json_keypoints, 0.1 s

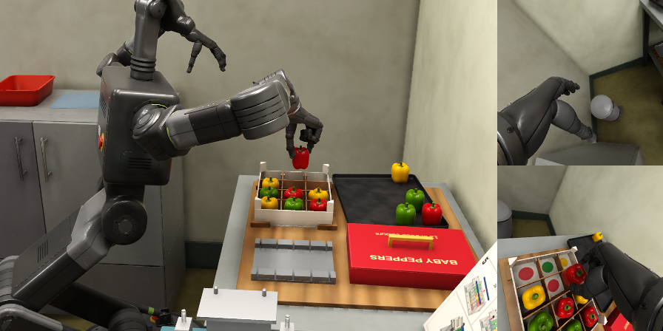R 439 -161 953, 0 0 -100, 94 35 0, 27, tips 15 18 124, 15 74 126, 7 45 63, -11 42 56, -22 41 51. L 323 432 1051, 0 0 -100, -100 0 0, 96, tips 15 12 123, 21 -106 124, 4 -106 125, -13 -107 122, -28 -104 102. Base. Camera -146 -1572 1517, 28 89 -37, 96 -29 1
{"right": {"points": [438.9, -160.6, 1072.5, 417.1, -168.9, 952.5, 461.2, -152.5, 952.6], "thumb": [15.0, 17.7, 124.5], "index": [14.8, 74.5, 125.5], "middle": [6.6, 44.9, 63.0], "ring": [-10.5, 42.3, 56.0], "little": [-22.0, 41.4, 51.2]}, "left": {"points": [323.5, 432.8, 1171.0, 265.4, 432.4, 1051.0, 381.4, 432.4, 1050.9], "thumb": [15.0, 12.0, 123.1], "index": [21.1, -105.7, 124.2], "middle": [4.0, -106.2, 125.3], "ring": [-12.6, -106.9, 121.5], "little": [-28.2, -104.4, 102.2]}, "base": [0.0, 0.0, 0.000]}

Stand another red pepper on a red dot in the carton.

{"right": {"points": [423.7, -162.5, 1053.1, 409.3, -169.0, 933.0, 438.5, -156.3, 933.1], "thumb": [15.7, 27.2, 123.3], "index": [15.7, 64.6, 123.9], "ring": [-10.8, 42.6, 55.6], "little": [-21.5, 41.4, 51.2]}, "left": {"points": [323.5, 432.5, 1170.9, 265.3, 432.2, 1051.0, 381.3, 432.2, 1050.8]}}
